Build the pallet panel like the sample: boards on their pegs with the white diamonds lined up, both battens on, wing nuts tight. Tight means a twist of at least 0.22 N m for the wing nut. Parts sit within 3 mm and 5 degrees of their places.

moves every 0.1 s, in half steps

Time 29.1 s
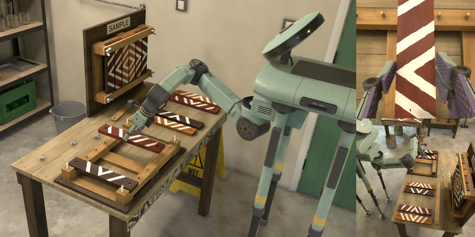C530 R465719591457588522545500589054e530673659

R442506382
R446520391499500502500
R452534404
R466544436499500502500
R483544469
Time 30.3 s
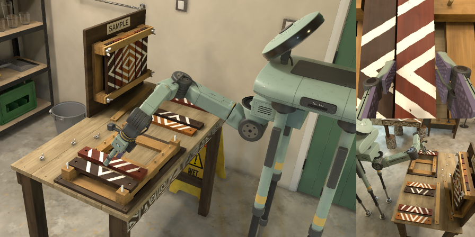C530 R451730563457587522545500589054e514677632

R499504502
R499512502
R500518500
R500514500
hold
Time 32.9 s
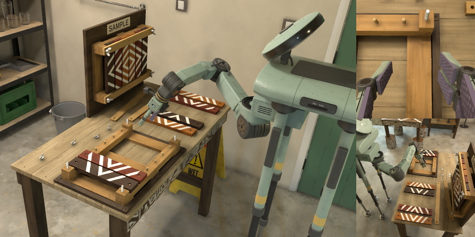C530 R481720630456587521545501589064e561679685

R553492626e621532550
R552492624e618536539
R552494624
R549494617
R547492609
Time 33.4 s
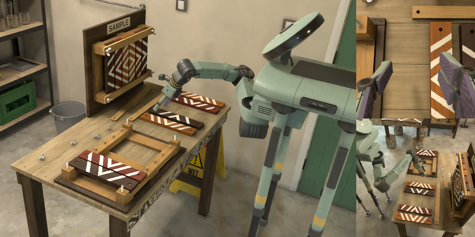C530 R495718663456587521545501589064e593689695

R540494591
R528496567
R515498534
R504500509
hold
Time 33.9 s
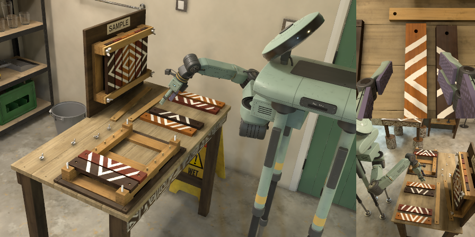C530 R500717675456587522545501589064e605694695

hold
R504522498
R510546494
R516574493
R518592492
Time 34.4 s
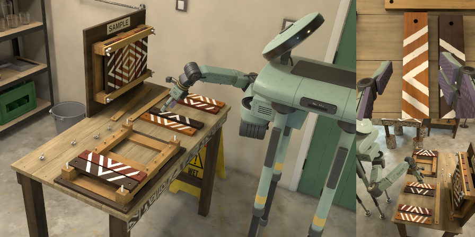C530 R503729674457587522546500589064e608698696

R516590493
R511578493
R505558496
R503540499
R502520501
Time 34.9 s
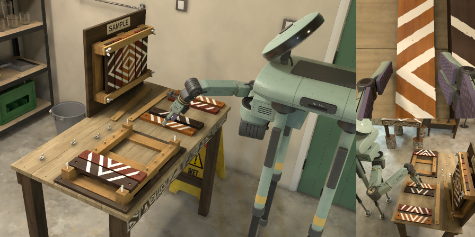C530 R505746672457587522546500589064e612708695

R500506500
hold
hold
R500500500500500500476
hold
hold
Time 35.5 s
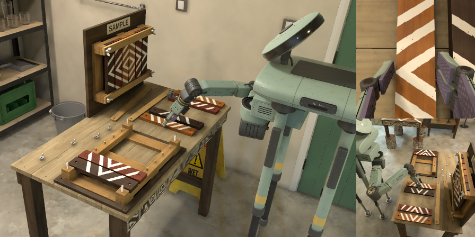C530 R505746672457587522546500589056e612709695

hold
hold
hold
hold
hold
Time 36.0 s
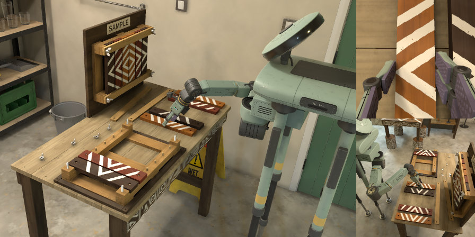C530 R505746672457587522546500589054e612709695

R500494500
R500472500
R499444495
R489416475e465456505
R478402455
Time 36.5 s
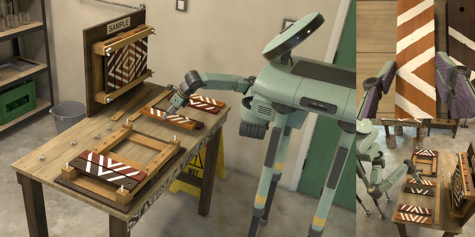C530 R503732669457587522545501589054e609703696

R463414425
R453436403
R447462390
R443478380
R443492380
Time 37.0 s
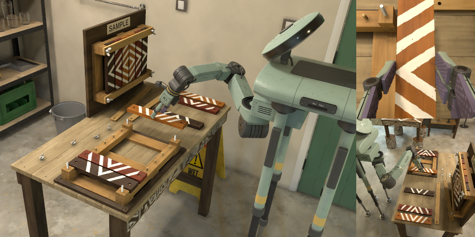C530 R490720641457588522546500589054e581685693

R443498380
R444500381e377466441
R443500380e380472432
R443500380e386474421
R444500379e392478411
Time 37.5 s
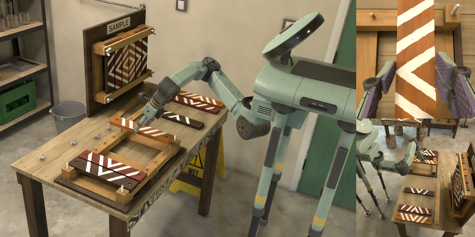C530 R474720609457588522546500589054e548675676

R444502379e401484407
R443510383e411494403
R445522389
R451532402
R468540432
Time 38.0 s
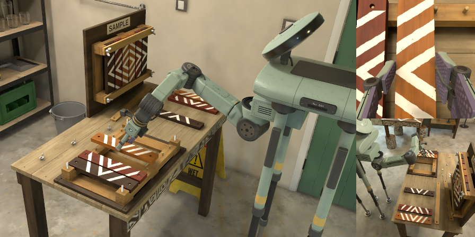C530 R460725580457588522546500589054e524674650

R482542464
R491528488
R497510498500500500500
hold
hold
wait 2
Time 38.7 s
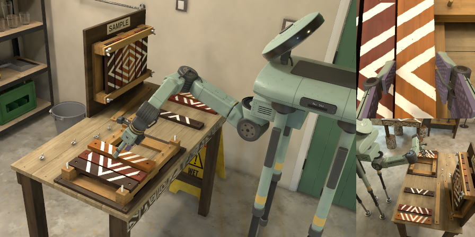C530 R458730577457587522546500589054e520676646

hold
R501498503
hold
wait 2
R500502500
R500504500
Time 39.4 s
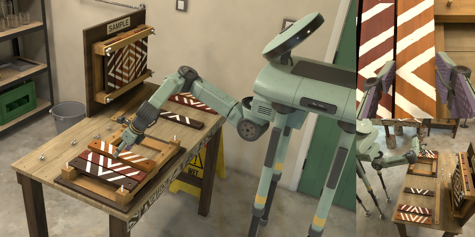C530 R458730577457587522546500589054e520676646

R502512501
R502518501
R500514500
hold
R500500500
hold
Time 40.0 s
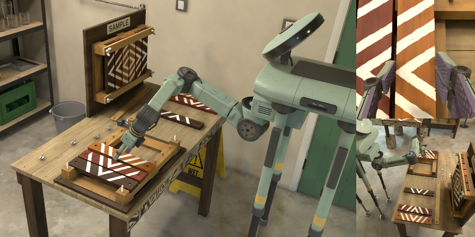C530 R458733577457587522546500589054e520678647

R500500500500500500510
hold
hold
hold
hold
hold
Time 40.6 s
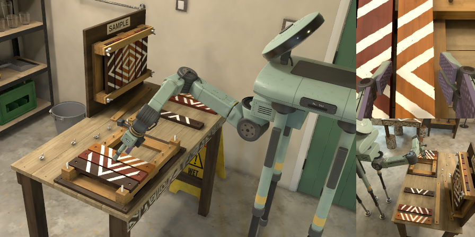C530 R458733577457587522546500589064e520678647

R504476509
R510456522
R528454558
R546470592
R555480616
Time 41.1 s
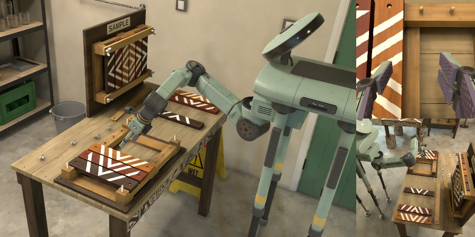C530 R466724592456587522545500589064e529674657

R559488621e591506602
R558494618e596516596
R561496622e607520591
R560496623502500501500e616524582
R560496623
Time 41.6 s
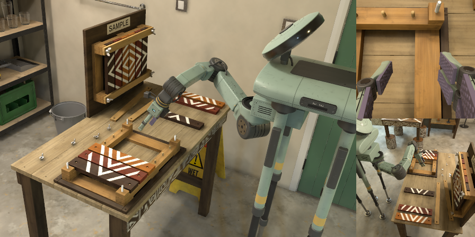C530 R482722624455587522545501589064e557678683

R560496619
R559496621
R559496621
R559496621
R560496619
